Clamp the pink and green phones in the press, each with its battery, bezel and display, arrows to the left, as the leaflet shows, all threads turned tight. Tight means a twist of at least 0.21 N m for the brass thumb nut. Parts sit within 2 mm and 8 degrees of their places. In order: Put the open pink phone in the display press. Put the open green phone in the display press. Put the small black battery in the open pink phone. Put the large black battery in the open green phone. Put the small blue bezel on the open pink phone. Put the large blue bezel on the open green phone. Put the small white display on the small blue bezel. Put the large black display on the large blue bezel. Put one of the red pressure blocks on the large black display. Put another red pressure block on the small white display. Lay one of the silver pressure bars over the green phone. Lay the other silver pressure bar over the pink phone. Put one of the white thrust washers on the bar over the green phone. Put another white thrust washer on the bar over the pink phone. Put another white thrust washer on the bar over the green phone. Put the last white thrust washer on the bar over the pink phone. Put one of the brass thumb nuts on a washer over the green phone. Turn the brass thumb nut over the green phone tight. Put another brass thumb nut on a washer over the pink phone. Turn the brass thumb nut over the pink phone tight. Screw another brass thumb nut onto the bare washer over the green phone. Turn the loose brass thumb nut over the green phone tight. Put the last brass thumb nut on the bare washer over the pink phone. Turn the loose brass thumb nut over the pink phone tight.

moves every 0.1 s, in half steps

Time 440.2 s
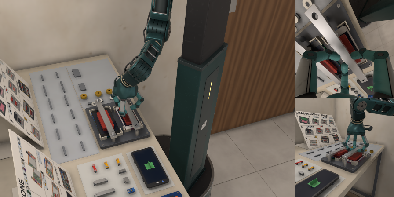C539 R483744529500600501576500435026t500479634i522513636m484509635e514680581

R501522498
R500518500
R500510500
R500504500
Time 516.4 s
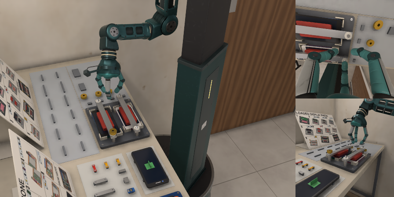C539 R465735552500600499502501600039t500472653i524514652m476514653e521683603

R482508627502490501500
R485530609502492501500
R489552584503494500500
R493558550
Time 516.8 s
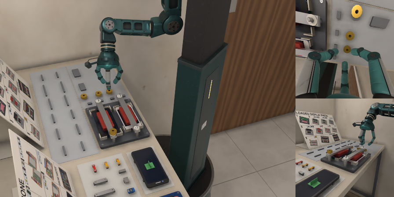C539 R463742573500600499497501600039t500472653i524514652m476514653e527683604

R496550519
R496530505
R499512502
hold
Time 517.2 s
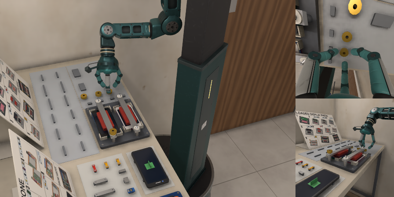C539 R462747574500600500497500600039t500472653i524514652m476514653e526683604

hold
hold
hold
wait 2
R501504498
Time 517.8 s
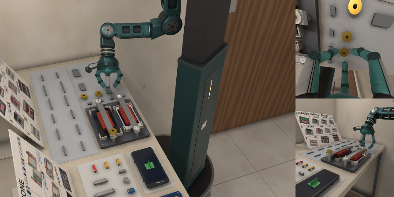C539 R462748574500600500497500600039t500472653i524514652m476514653e526683604

R502510497
R501518498
R500524500
R500522500
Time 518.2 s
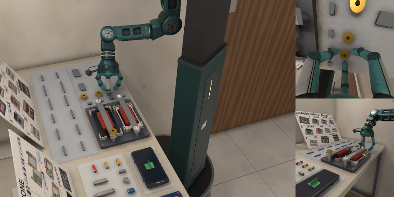C539 R462752574500600500497500600039t500472653i524514652m476514653e526683604

R500516500
R500508500
hold
hold
Rt500505500i496498500m504498500
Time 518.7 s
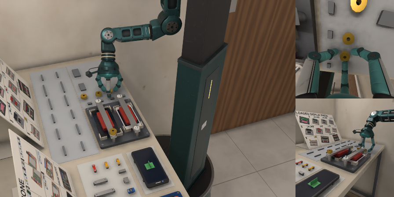C539 R462753574500600500497500600039t500472653i524514652m476514652e525683604

hold
Rt500505500m504498500
Rt500505500i496498500m504498500
Rt500505500i496498500m504498500
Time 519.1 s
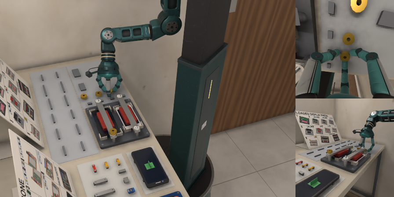C539 R462753574500600500497500600029t500478653i520511652m480512652e525683604

Rt500505500i496498500m504498500
Rt500505500i499499500m504498500
Rt500502499i497499499m502499499
Rt500506497i492495496m508496496
Rt500510495i487492493m513493493
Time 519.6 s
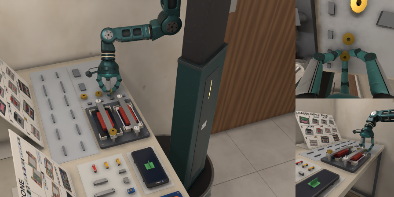C539 R462753574500600500497500600023t500481653i518510652m482510652e525683604

Rt500511495i486492493m513492493
hold
hold
R502492501
R502478501
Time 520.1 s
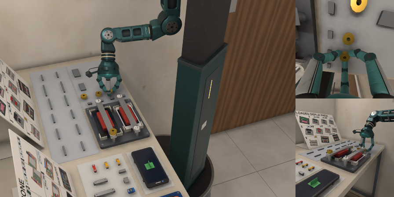C539 R462752574500600500497500600021t500481652i517510652m483510652e526683604

R500452500
R502430494500498500500
R511418476500490500500
R523416452500478500500
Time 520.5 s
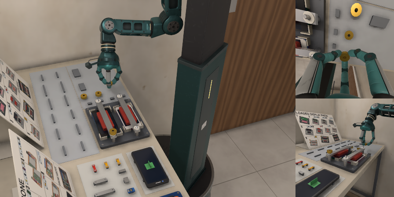C539 R463739572500600500493500600021t500481652i517510652m483510652e527683604

R537424425501466498500
R546440402501456498500
R550464390498452499500
R553486387498450499500
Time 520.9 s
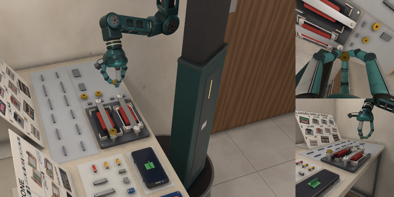C539 R472726553499600501465499594021t500481652i517510652m483510652e521683603

R553498387500450497500
R553502387498450499500
R553510387498450499500
R551520388498450499500i489493494
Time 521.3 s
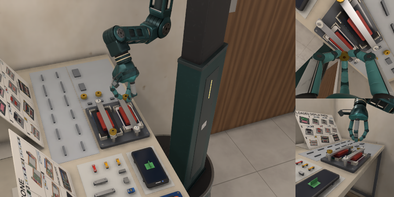C539 R484727529499600501433499574021t500481653i516509652m484510652e512682593

R549540392497452498500
R545554401497456498500
R533540430498468499500
R520518457498480499500
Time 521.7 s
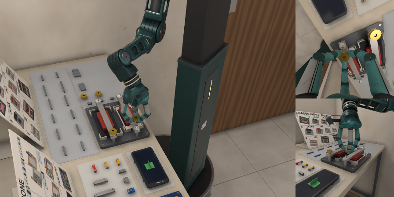C539 R493735509499600501414499551021t500481653i516509652m484510652e507678577

R509506482i490493494m511492494
hold
Ri490493495m511492495
Ri490493495m511492494
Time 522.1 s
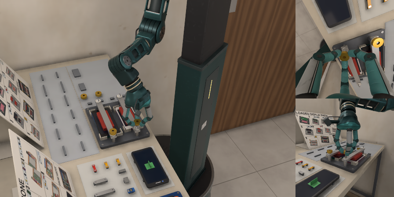C539 R494736507500600500412500547021t500481653i516509651m484510652e507677575

Ri490493495m511492494
Ri490493495m511492494
Ri490493494m511492494
Rt500512494i490492494m511492494
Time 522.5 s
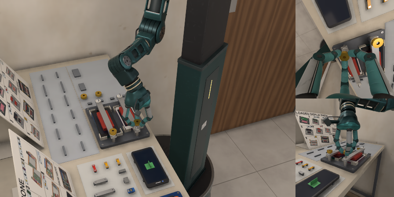C539 R494736507500600500412500548021t500481653i516509651m484509652e507677575

Ri490492495m510492494
R500498500i490492495m510492494
Ri491492495m510491494
Ri490492495m510491495
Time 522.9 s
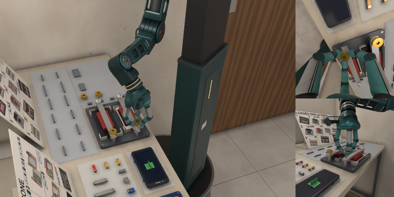C539 R494736507500600500412500548021t500481652i516509652m484509652e507677575

R498500499i490492495m510491495
R498498499i490492495m510491495
Ri490492495m510491494
Ri490492495m510491494
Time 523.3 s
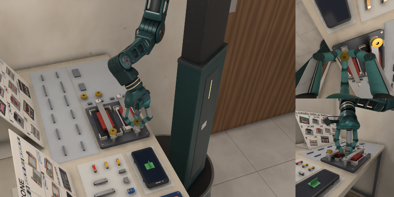C539 R494736506500600500412500548021t500481652i516509652m484510652e506677575

Ri491492495m510491494
Ri491492495m510491494
R501502498i491492495m510491494
R501508498i491491495m510491494
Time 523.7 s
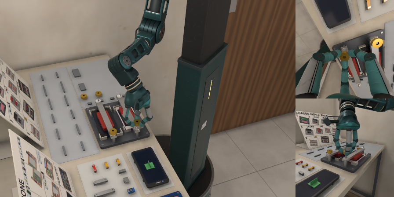C539 R494736506500600500412500548021t500481652i516509652m484509652e506677575

R498512499i491491495m510490494
R498516499i491491495m510490494
R498512499500506500500i491491495m510490494
R500506500500518500500i491491495m510490494
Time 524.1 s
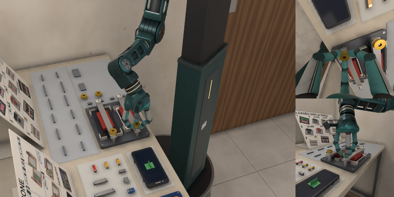C539 R494739506500600500414500550021t500481652i516509652m484510652e506677574

R500500500500542500500i491491495m510490494
R500500500499572502500i491491495m510490494
R500502500499594502500i491491495m510490494
R500502500500602500500i491491495m510490494
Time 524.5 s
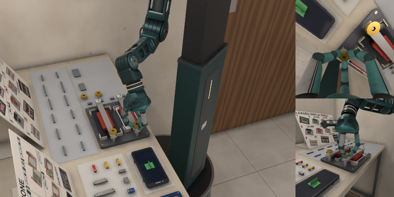C539 R494739506500600501454499589021t500481652i516509652m484509652e510680581

R501500498498590499500i491491495m510490494
R500500497499568502500i492491495m509490494
R500500497499544502500i491491495m509490494
Ri492491495m510490494
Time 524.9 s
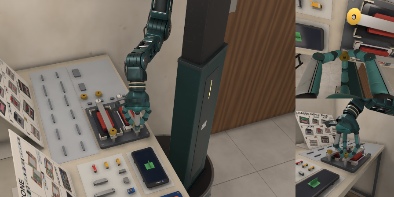C539 R494739506500600500496500600021t500481652i516509652m483510652e514681586

Ri492491495m510490494
R500500497500500500500i491491495m510490494
Ri492491495m510490494
Ri492491495m510490494
Rt500506497i496495497m505495497
R501500498t500499500i499500500m501500500
Ri501500500m499500500
Rt500499500i501501500m499501500
Rt500498500i502501500m498501500
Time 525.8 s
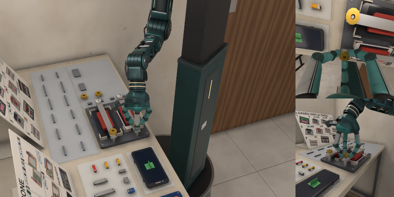C539 R494739506500600500497500600025t500479652i518510652m482511652e514681587

Rt500497500i502501500m498501500
Rt500492500i508505500m492504500
Rt500492500
Rm495503500
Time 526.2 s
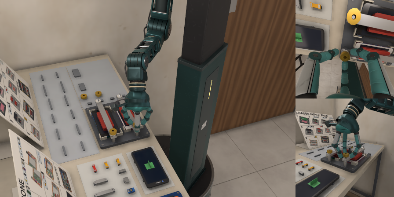C539 R494739506500600500496500600039t500472652i524514652m476514652e514681586

Ri502501500
hold
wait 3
R500500517
R498500546
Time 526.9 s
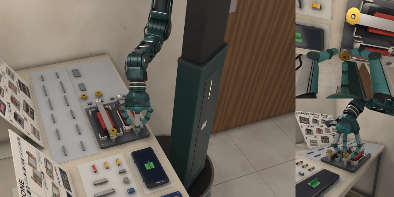C539 R494739507500600500496500600044t500470652i526515652m474515652e515682588

R482500534
R456502485500496500500
R468504446503494500500t500509498
R520500427500492500500t500504499
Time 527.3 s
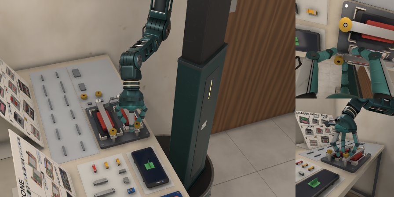C539 R489739506500600500494500600045t500469652i526515652m472516653e512681584

R561498456500492500500t500501500
R572498514499494502500m507496498
R537500563499494502500m503498499
R481502581500492497500m501500500
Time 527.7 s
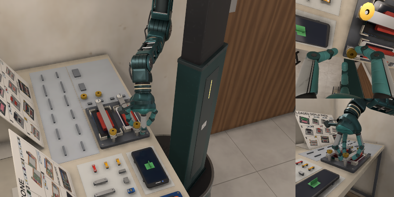C539 R499739506499600500488500599048t500470652i533519654m474515652e515682588

R440498540500492497500i492495498
R430500473501494498500i498499500
R458504436502494501500t500510498
R523502427500494500500
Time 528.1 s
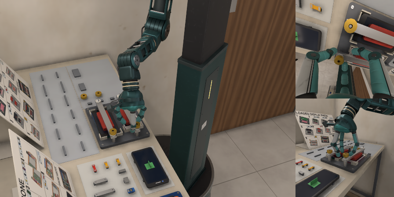C539 R489739506500600500483500598045t500469653i526515653m472516653e511680583

R566498465499494502500t500501500
R572496524498494503500m508495498
R534500568500492500500t500499500
R472502577502492497500m501500500
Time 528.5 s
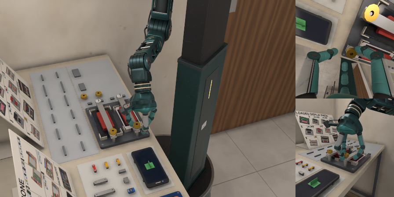C539 R499739507499600500477500597048t500470653i533519654m474515652e515682588

R434500531498494499500i492495498
R432502464500494500500i498499499
R465504431503494502500t500509498
R532500431501494498500t500506499
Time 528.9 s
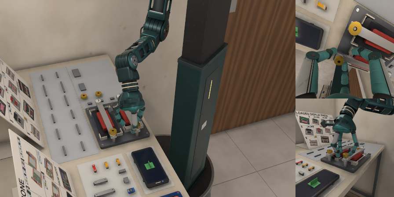C539 R489740505500600501472499596046t500469653i526515652m471517653e510680582

R570498473498494499500t500501500
R568496533498494503500m508495498
R526500572499492502500
R467502570501492498500m501499500
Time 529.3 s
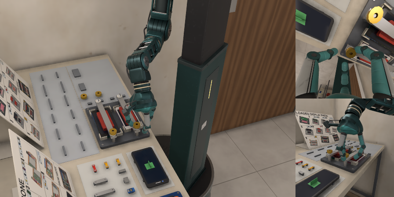C539 R499739508499600500466500594048t500470652i532518654m474515652e514682587

R433500522500494497500i493496498
R435500456501494498500i498499500
R470502427502494501500t500509498
R538502436500494500500
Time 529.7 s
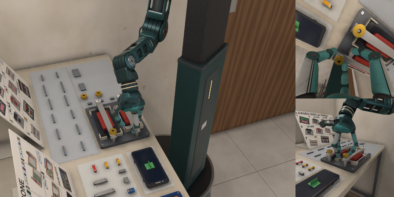C539 R489740504500600501461500592046t500469653i526515652m471516653e509679580

R574498481499494502500t500501499
R566496539498494503500m508495498
R517500573500492500500t500499500
R458504569502492497500m501500500
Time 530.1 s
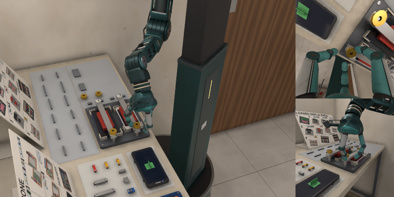C539 R499739508499600500456499590048t500470652i532519654m474515652e514681587

R429500514500494497500i493496498
R440500450500494500500i498499499
R478502423500494503500t500509499
R546502439502494501500
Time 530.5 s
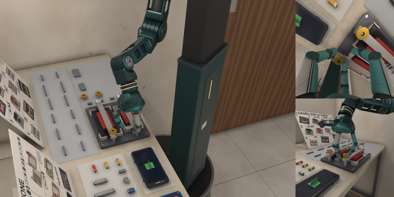C539 R489740504500600500451500587046t500469652i526515652m471516653e508679579

R576500489500494500500t500501500
R562496547497494500500m509495498
R519498562498494499500
R478502523m501499499
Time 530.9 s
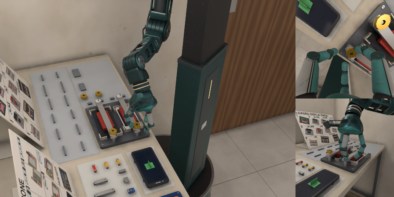C539 R499739508500600500447500585049t500470652i534519654m474515653e513681585

R461502488i491495498
R475500484
Ri499499500m499500500
R501500498
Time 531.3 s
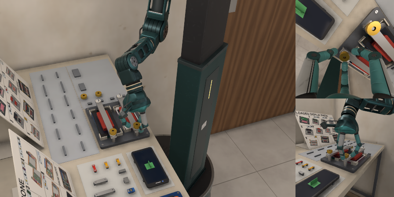C539 R494740506501600500447500585043t500470652i525515652m474515652e511680582

hold
R492498517
R476500539
R467502520
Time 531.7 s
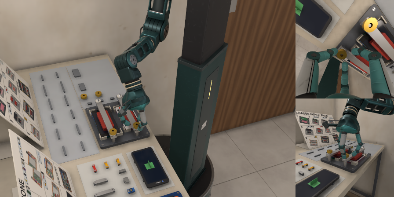C539 R492739510501600499447501585046t500466653i526515652m474515652e511681584

R469502462502496501500
R498502436502494501500t500509498
R552500447500494500500
R576500495500494500500t500501500
